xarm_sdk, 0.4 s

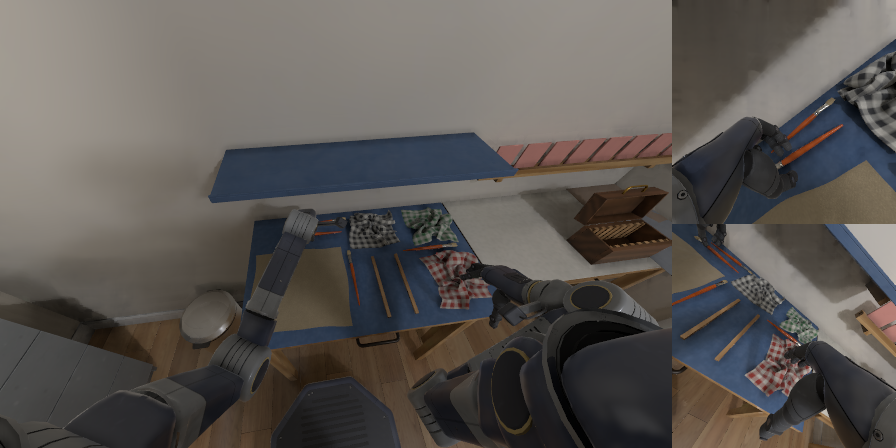R 277 -385 921, 0 0 -100, 100 0 0, 96, tips 15 -12 123, 21 106 124, 4 106 125, -13 107 122, -28 104 102. L 599 -1 849, 12 -1 -99, -99 4 -12, 30, tips 15 -24 124, 24 -70 126, 6 -69 126, -10 -40 66, -21 -39 59. Base. Head -9 49. Camera 110 -13 1442, 65 -10 -75, -15 -99 0
right.set_servo_cartesian([277.4, -384.8, 920.6, -179.9, -0.1, 90.0])
right.set_gripper_position(850)
right.move_thumb(14.9, -11.9, 123.1)
right.move_index(21.1, 105.6, 124.2)
right.move_middle(3.9, 106.2, 125.3)
right.move_ring(-12.5, 106.7, 121.6)
right.move_little(-28.2, 104.4, 102.2)
left.set_servo_cartesian([598.7, -1.1, 848.6, -173.2, 0.0, -92.1])
left.set_gripper_position(267)
left.move_thumb(15.1, -24.2, 124.0)
left.move_index(23.8, -69.5, 125.6)
left.move_middle(6.1, -69.2, 125.6)
left.move_ring(-10.4, -40.4, 65.7)
left.move_little(-21.2, -39.2, 59.3)
base.move(0.0, 0.0, 0.0)
head.move(-8.5, 48.7)

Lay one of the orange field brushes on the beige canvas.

right.set_servo_cartesian([277.2, -384.9, 920.6, -180.0, -0.1, 90.0])
left.set_servo_cartesian([625.0, 0.1, 836.1, -172.2, 0.0, -92.1])
left.set_gripper_position(268)
left.move_thumb(15.2, -24.0, 124.0)
left.move_index(23.8, -69.1, 125.2)
left.move_middle(6.8, -69.3, 124.9)
left.move_ring(-10.4, -40.5, 65.6)
left.move_little(-21.5, -39.3, 59.9)
head.move(-8.6, 48.7)
